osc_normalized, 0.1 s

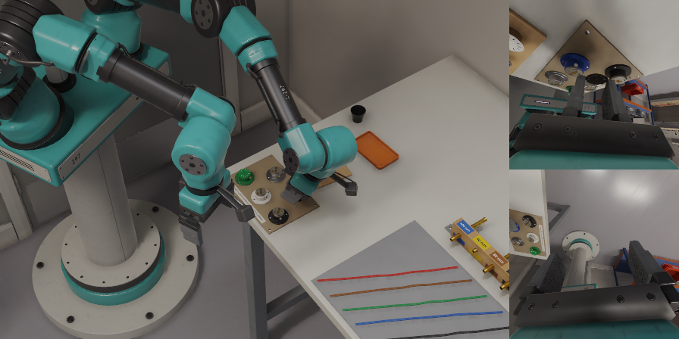R 675 -320 257, 0 0 -100, 0 -100 0, 94. L 691 -36 55, -44 -9 -89, 17 -99 2, 27. Camera 1308 -1092 1499, -37 55 -75, 85 53 -3

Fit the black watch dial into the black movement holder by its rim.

[0.000, 0.000, 0.000, 0.000, 0.000, 0.000, -1.00, 0.011, -0.071, -0.007, 0.001, -0.011, -0.052, 0.58]
